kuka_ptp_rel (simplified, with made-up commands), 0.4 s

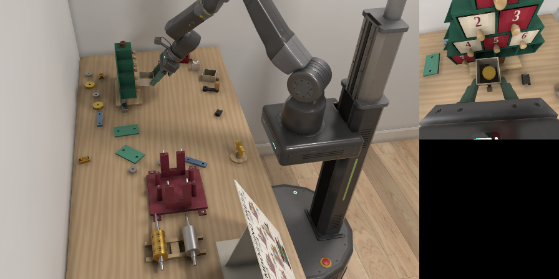R joints 42 51 81 62 26 -89, 555 -365 83, 65 -5 -76, -8 -100 0, 49. Torso joints 487. Base. Camera 627 1134 1097, -15 -73 -67, -98 19 2

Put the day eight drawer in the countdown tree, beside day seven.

PTP_REL {A1 -0.55, A2 0.49, A3 -0.20, A4 2.54, A5 -1.05, A6 -1.27}
GRIP(46.0)
